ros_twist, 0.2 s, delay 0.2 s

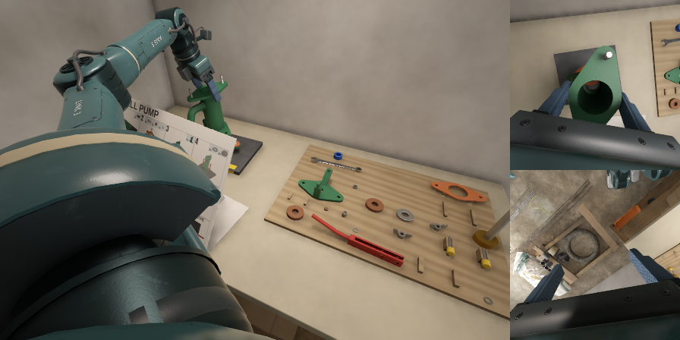R 358 -380 371, 0 0 -100, 0 100 0, 110. L 392 750 247, 37 5 -93, 13 -99 0, 76. Base. Head 54 40. Camera 80 71 558, 44 62 -65, 81 -58 0

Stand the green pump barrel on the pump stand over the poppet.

right_twist: {linear: {x: 0.000, y: 0.000, z: 0.000}, angular: {x: 0.00, y: 0.00, z: 0.00}}
right_gripper: {position: 0.110}
left_twist: {linear: {x: 0.044, y: 0.014, z: -0.011}, angular: {x: -0.01, y: -0.04, z: 0.61}}
left_gripper: {position: 0.064}
cmd_vel: {linear: {x: 0.000, y: 0.000}, angular: {z: 0.00}}
head: {pan: 0.00, tilt: 0.00}
